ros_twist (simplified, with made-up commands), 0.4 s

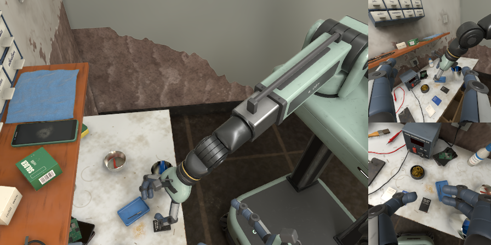R 668 -67 149, 63 -8 -77, 8 -98 16, 44, tips 0 -31 129, 12 30 130, -12 30 131. L 572 106 313, 52 -85 -9, -83 -47 -30, 126, tips 0 75 145, 12 -74 147, -12 -74 147. Camera 748 283 902, -29 -59 -76, -90 43 1

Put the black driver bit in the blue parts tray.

right_twist: {linear: {x: -0.020, y: -0.008, z: 0.003}, angular: {x: 0.02, y: -0.02, z: 0.03}}
right_gripper: {position: 0.044}
right_thumb: {thumb_x: 0.000, thumb_y: 0.000, thumb_z: 0.000}
right_index: {index_x: 0.000, index_y: 0.000, index_z: 0.000}
right_middle: {middle_x: 0.000, middle_y: 0.000, middle_z: 0.000}
left_twist: {linear: {x: 0.000, y: 0.000, z: 0.000}, angular: {x: 0.00, y: 0.00, z: 0.00}}
left_gripper: {position: 0.126}
left_thumb: {thumb_x: 0.000, thumb_y: 0.000, thumb_z: 0.000}
left_index: {index_x: 0.000, index_y: 0.000, index_z: 0.000}
left_middle: {middle_x: 0.000, middle_y: 0.000, middle_z: 0.000}
